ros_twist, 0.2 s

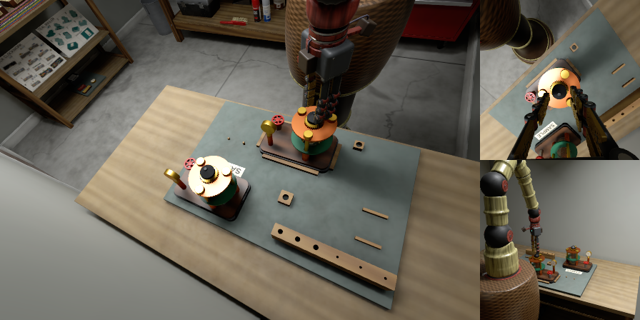R 414 207 223, 0 0 -100, 32 95 0, 45. Base. Camera 753 421 668, -22 -47 -85, -72 67 -19

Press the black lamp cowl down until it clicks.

twist: {linear: {x: 0.000, y: 0.000, z: 0.000}, angular: {x: 0.04, y: 0.01, z: 0.00}}
gripper: {position: 0.005}
cmd_vel: {linear: {x: 0.000, y: 0.000}, angular: {z: 0.00}}
